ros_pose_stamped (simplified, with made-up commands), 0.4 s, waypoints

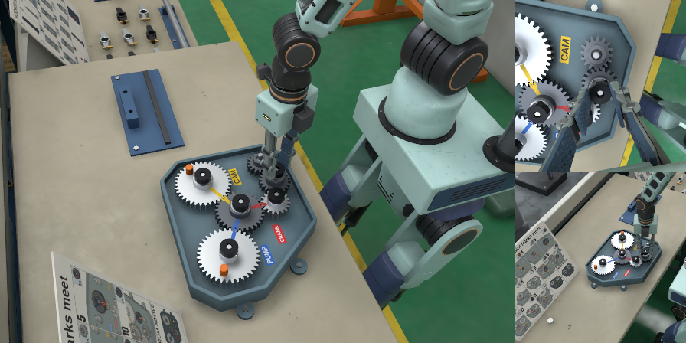R 298 -32 101, 0 -1 -100, -91 -42 0, 31. Base. Camera 605 551 828, -27 -60 -75, -94 34 7
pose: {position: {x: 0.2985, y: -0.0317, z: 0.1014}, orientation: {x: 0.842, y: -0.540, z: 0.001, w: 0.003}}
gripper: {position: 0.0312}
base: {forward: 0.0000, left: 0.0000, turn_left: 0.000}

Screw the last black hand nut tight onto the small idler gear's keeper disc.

pose: {position: {x: 0.2985, y: -0.0316, z: 0.1014}, orientation: {x: 0.842, y: -0.540, z: 0.002, w: 0.002}}
gripper: {position: 0.0463}
